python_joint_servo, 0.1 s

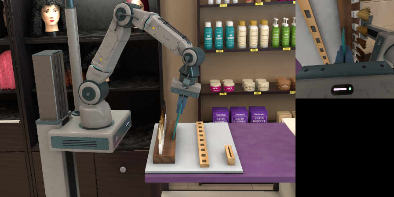R joints 4 24 -21 99 5 73 -122, 470 -159 159, -26 5 -96, -96 -10 26, 3. Torso joints 545. Base. Camera 659 -1633 632, -20 94 -27, 98 20 -5
arm.servo_j([0.066, 0.425, -0.367, 1.735, 0.093, 1.276, -2.128])
arm.gripper.move(0.003)
torso.move(0.545)
base.move(0.000, 0.000, 0.000)

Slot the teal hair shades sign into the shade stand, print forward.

arm.servo_j([0.067, 0.421, -0.366, 1.745, 0.095, 1.265, -2.130])
arm.gripper.move(0.000)
